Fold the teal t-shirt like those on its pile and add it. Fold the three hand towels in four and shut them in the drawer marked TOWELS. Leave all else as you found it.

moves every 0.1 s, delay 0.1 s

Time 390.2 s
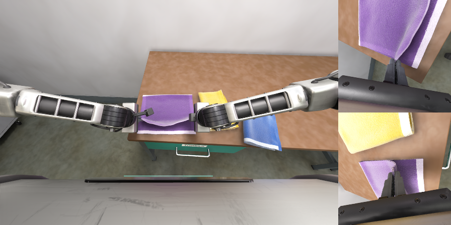C558 R533621320495589545499545411004e603544297 L467621320506589544499544410003e397544294 E500558

R500521485497500500500 L500521484497500500500
R500515488498500500500 L500515487497500500500
R500508494498500500500 L500508493
R500503498
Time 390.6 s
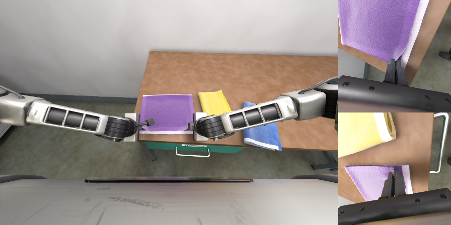C558 R533629314495591541499541409004e602550295 L467629313506591541499541409003e398550292 E500558

hold
hold
R500500497499500500500e499497502 L499500497499500500500
R500500495498500500500 L498500495498500500500
R499500494498500500500 L497501494497500500500
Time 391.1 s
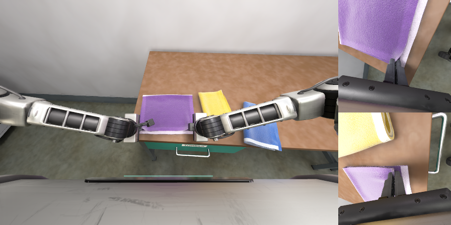C558 R533630313495591540499540408004e601550295 L467630313506591540499540408003e398550292 E500558

R499500493498500500522 L497501494497500500524e500496501
R499499492496501497500 L498499492496499503500
R500497491494502495525 L499496490494498505517
R500494491493501496500 L500494491494499504500
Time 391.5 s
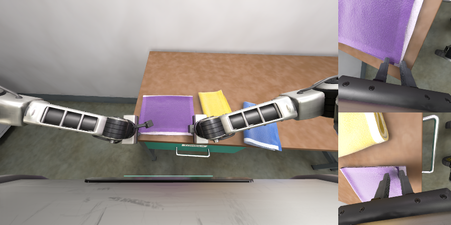C558 R532630310497593536499536407026e600550296 L466630310504593536499536407027e398549293 E500558

R500494491493500498508 L500494491494499501508
R500493492494500500500 L501493491494500500500
R500493493495500500500 L500493493494500500500
R500495495497500500500 L500495496
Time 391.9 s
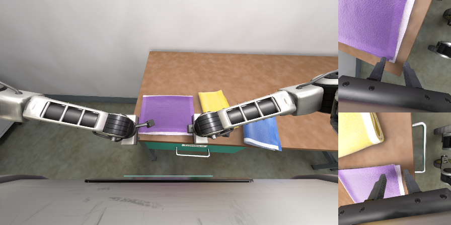C558 R532627306500596527499527404042e599548298 L466627306501596528499528404042e399547294 E500558

hold
hold
hold
R500487503499504501503 L499487503499497499503
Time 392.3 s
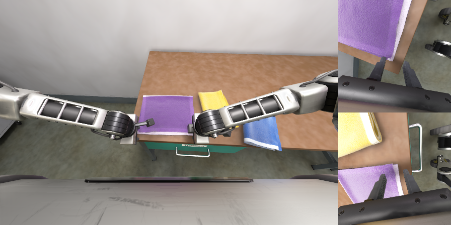C558 R532626305500597525499525403042e600548298 L466626305500597525499525403042e398546294 E500558

R498474505499508502505 L497474507499493498505
R495471506500512503500 L495471512500488497500
R492477506500515504500 L494476516500485496500
R489484506501517506500 L494482522499483495500
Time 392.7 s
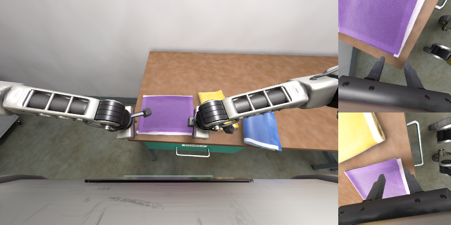C558 R531616307500597524486524404047e601544298 L465616309501597524513524404047e396542293 E500558

R487490506501518506500e492501505 L493488526499482494500
R485494504501518506500 L493492529500482494500
R483494505502517506500 L492494531500482494500
R481496504502517506500 L492495532500482494500
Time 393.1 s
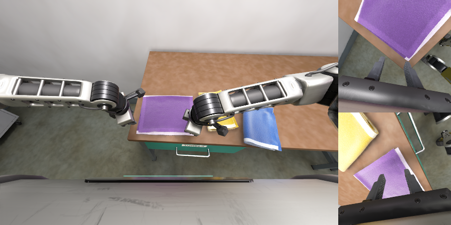C558 R525612309498597526459523412047e598545300 L462611320503597524539521410047e393539291 E500558

R480497504501518505500 L493495533500483494500e499494501
R478497503501518506500 L493496532500483494500
R477498503501517506500 L494497531500483494500
R477499504502517506500 L496498528500482494500
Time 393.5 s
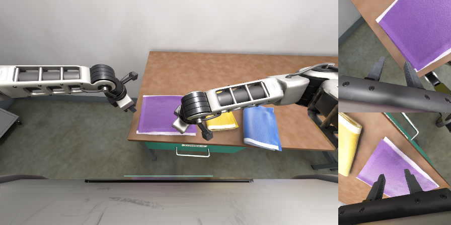C558 R516610311497596528436520426047e590549303 L459609334505597524563516424047e393537291 E500558

R475499504502517506500 L498499525501482494500
R473500505502517504500 L500500522501483494500
R472502504501517503500 L501502520501483493500
R469503505501517503500 L502504519501482493500
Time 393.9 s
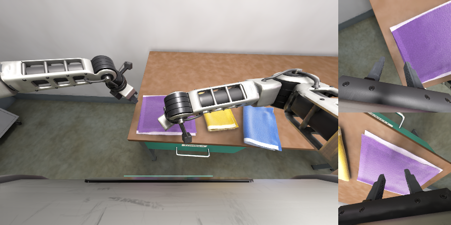C558 R505610313498595531418517445047e580555305 L458609344508596526581509442047e394539293 E500558

R466505505502517503500 L503505518501482494500
R462506505502517502500 L505507517501483494500
R460508504502517502500 L506509515501483494500
R457509505502517503500 L506511514501482494500
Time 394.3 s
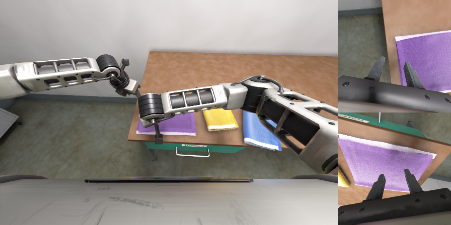C558 R490613315503594533406514468047e563560306 L460612352510595529594501466047e397542295 E500558

R456510504501517503500 L507512513501483494500
R458510504501515503500 L508512512501485494500
R462510503502513502500 L508511509501487495500
R470508503502510502500 L506509506501489496500e507505504
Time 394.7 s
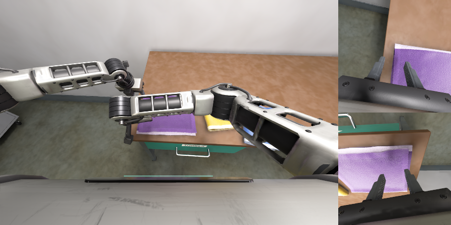C558 R472617317508594534401511492047e542564303 L463617357510594533599493489047e401546297 E500558

R478506502501507502500 L505507504500492497500
R488503502500504501500 L502503502500496498500
hold
L500500500
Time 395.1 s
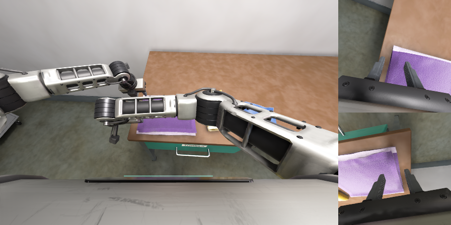C558 R464619318510594534401510502047e531564299 L465619358511593534599489499047e404548298 E500558

hold
R501501500 L500501500
R501508500 L501507500
R502515500 L503515500
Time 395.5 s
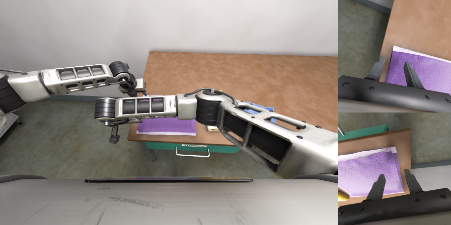C558 R465619318510594534401510501047e531564299 L465619359511593534599489499047e403548298 E500558

R503518500 L504519500
R503518500501501499500 L504519500500501500500
R503519499 L504518500
R502517499 L503517499
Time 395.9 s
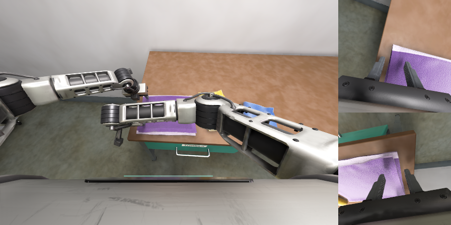C558 R466627318511593534401511502047e531566297 L466627358511594534599489498047e406552298 E500558

R502510500 L502510500
R501504500
L500500500
hold
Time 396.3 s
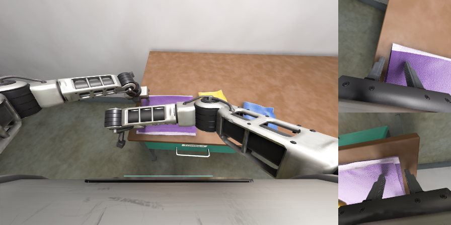C558 R466631318511593535401511502047e531568296 L467631358511593534599489498047e408554298 E500558

hold
R500500500 L500501500
R500501500 L500503500
R500502500 L500503500
L500503500
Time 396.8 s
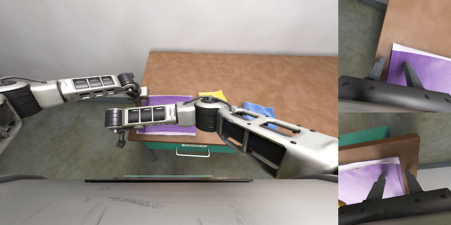C558 R466631318511593535401511502047e531568296 L467632358511594534599489498047e408554298 E500558

R500501500 L500503500
R500501500 L500503500
R500502500 L500503500
R500502500 L500503500
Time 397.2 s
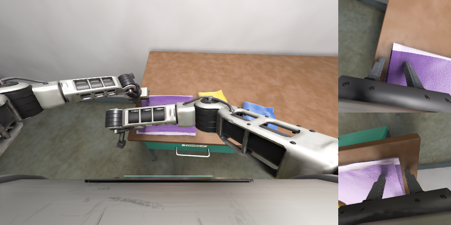C558 R466632318511593535401511502047e531568296 L467633358511593534599489498047e408555298 E500558

L500503500
R500501500500500500496 L500502500500500500494
R501501500500500499500 L501502500
R502501500500500498494 L502502500500500499494
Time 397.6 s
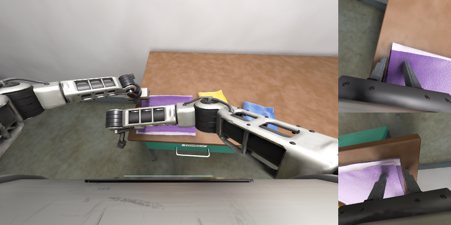C558 R466632318511593535401511502043e531569296 L467633359512593534599489498041e408555298 E500558

R503501500 L503502500
R504501500499500498494 L503502499500500498495
R504501500 L504502499
R503502500500501498494 L503503500500500498494
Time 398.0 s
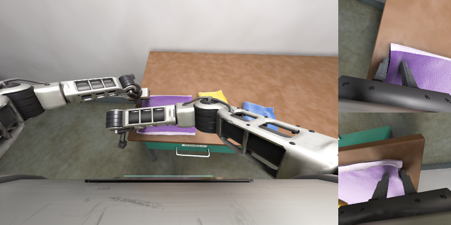C558 R468633318514593534401514502030e531569296 L468633358514593534599486498029e408556298 E500558

R504502500500501498500 L504503500500501498500
R504501500500500498494 L503502500500501498495
R504501501500500498500 L504503500
R504502501499500498494 L503503500500500498494
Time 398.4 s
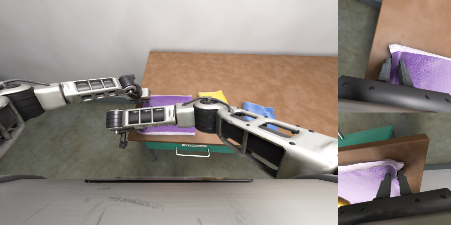C558 R469633318516593534401517502018e531568296 L470633359517592534599484497018e408556298 E500558

R504501500499500498500 L504502499
R504501500500500498494 L503503499499500498493
R504501500500500498494 L504503499499500498493
R503501501 L503503500500500499495
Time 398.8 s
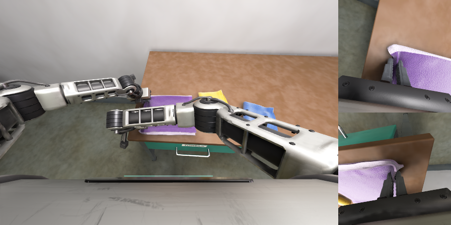C558 R471633318519592534402520502007e531568296 L471633359519592534598480497010e408557298 E500558

R502502501 L502503500500500499495
R501502500500501499500 L502503500500500500495
hold
hold
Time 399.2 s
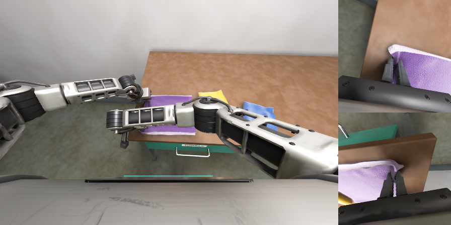C558 R471633318521592534402521503007e531568296 L472633359520592535598480497009e408557297 E500558

L500503499499500500500
hold
hold
R502494500499498501500 L501496499499500499500
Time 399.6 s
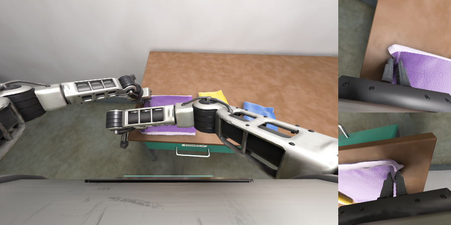C558 R471633318521592534402521503007e530568295 L472633359520592534598479497009e408557298 E500558

R504486501 L502487499499499499500
R507478501500498502500 L505477500
R509472500500499504500e519488516 L509471500500499502500
R512471500500500506500e524483519 L513470500500499503500
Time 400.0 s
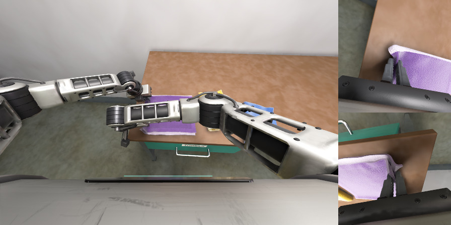C558 R473626318518592534402519500007e534567298 L473626358520592534598479499009e407555298 E500558

R516473500500500506500 L518473500500500504500
R520475499500500506500 L521475500500500504500
R523477499500500506500 L524477500500500504500
R525481499500500506500 L526481500500500504500
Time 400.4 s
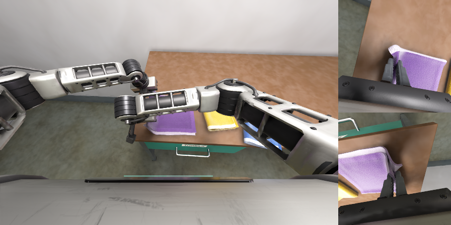C558 R481615317509594534400509500007e546561305 L481615358515593534599484499009e411551302 E500558

R526486500499500506500 L527486499500500504500
R528490500499500506500 L529489499500500503500
R529492499500500505500 L531491500500500503500
R530494499500500505500 L532493500500500503500e531494512
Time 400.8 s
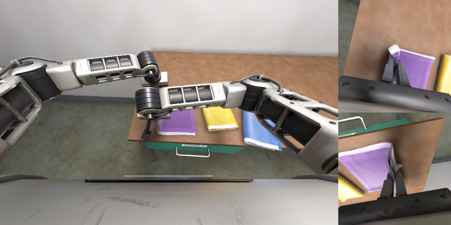C558 R492609317501594534400501500007e562560306 L493609357511594534599489499009e421549307 E500558

R531496500500500505500 L532496499500500503500
R531501500500500505500 L532501499500500503500
R530505499500500505500 L531505499500500503500
R529510499500500505500 L530510499500500503500
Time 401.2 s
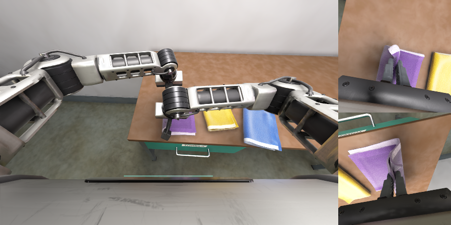C558 R505608317493594534400493500007e579559304 L507608357506594534600494499009e435547312 E500558

R529513499500500505500 L530513499500500503500
R528516499500500505500 L529516499500500503500
R526518499500500505500 L527517499501500502500
R524521499500500505500 L525520499501500502500
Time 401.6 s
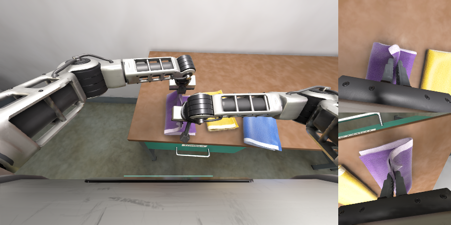C558 R517614316487593534401486500007e595560295 L519614357502594533600498499009e450550312 E500558

R522522499500500505500 L523522500500500503500
R518522500500500504500 L519523500
R513521500e512500488 L513521500
R507518500500500501500e505501494 L507517500501500501500
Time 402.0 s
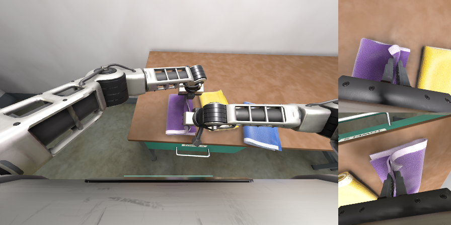C558 R526623316481592534402479500007e606560286 L528623356499594533600501499009e464553308 E500558

R504514500 L504513500
R502508500 L502508500
R501502500
L500500500
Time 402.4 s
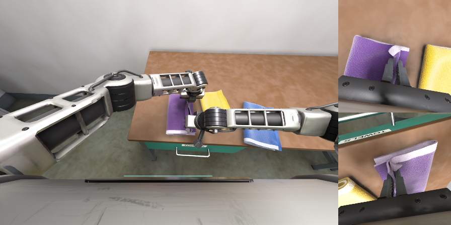C558 R528628316480592534402479500007e607561284 L530628356498594534600502499009e469556306 E500558

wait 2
R503500500500500500515 L504499500499500499513
R506500500500501500531 L508498500499500498529
R509500500499501499500 L510498500500500497500
R510500500500500498515 L510499500500500496540
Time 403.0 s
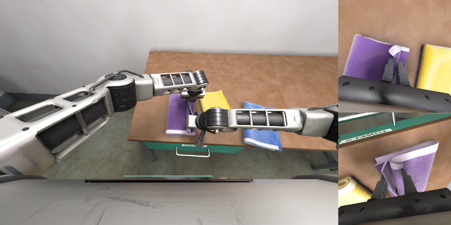C558 R529628316481592534402479501038e609561283 L532628356500594533600501499009e471556305 E500558

R509499501500500498500 L509499500500500496540
R509497500500500497500 L509497500500500496535
R507488500500500496500 L506488500500500496500
R503479500500500495500 L503479500501500496500
